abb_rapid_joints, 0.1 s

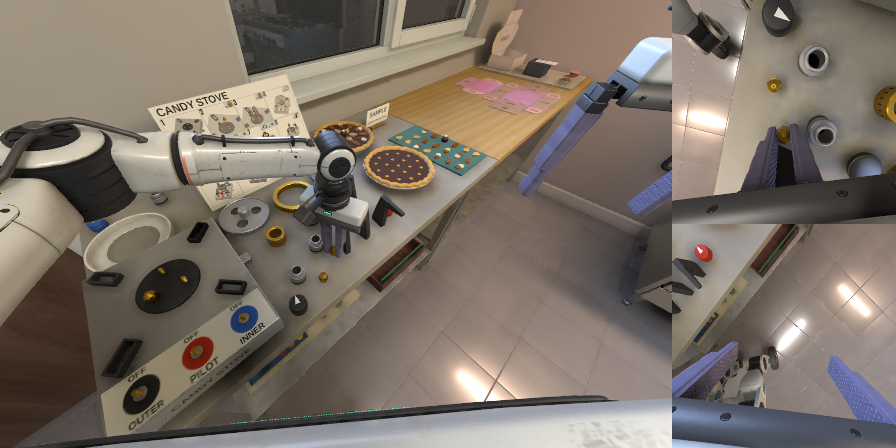R joints 124 73 -93 109 -70 114 -120, 361 -370 282, 0 0 -100, -34 -94 0, 128. L joints 90 6 -101 81 92 -79 45, 460 -22 35, 0 0 -100, 48 88 0, 18. Torso joints 387. Base. Camera 148 -6 492, 65 -5 -76, -7 -100 0
T_ROB_R: MoveAbsJ [123.6,73.0,-92.6,109.3,-69.8,114.1,-119.8], vmax, fine, tool0;
T_ROB_R: g_MoveTo 128.0;
T_ROB_L: MoveAbsJ [90.5,6.4,-101.1,80.6,92.5,-79.1,45.1], vmax, fine, tool0;
T_ROB_L: g_MoveTo 18.0;
Set_torso [386.7];
Set_base [0.0,0.0,0.0];

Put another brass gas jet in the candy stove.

T_ROB_R: MoveAbsJ [123.5,73.1,-92.6,109.5,-69.9,113.9,-119.7], vmax, fine, tool0;
T_ROB_L: MoveAbsJ [95.3,11.6,-100.5,86.6,96.0,-80.9,61.3], vmax, fine, tool0;
T_ROB_L: g_MoveTo 0.1;
Set_torso [388.0];
